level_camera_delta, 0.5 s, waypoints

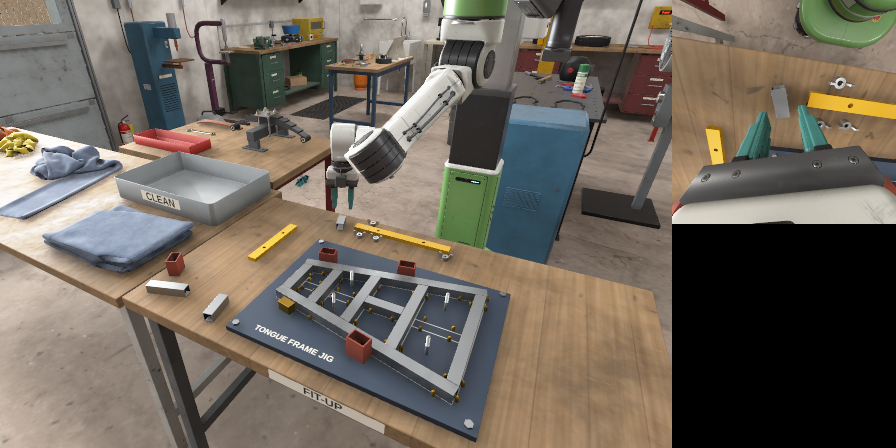R 16 575 1124, 0 100 0, 99 0 -17, 40. Base. Camera 658, -1 50 87, 100 1 0

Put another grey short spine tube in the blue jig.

R495556502500502500500 B500500500
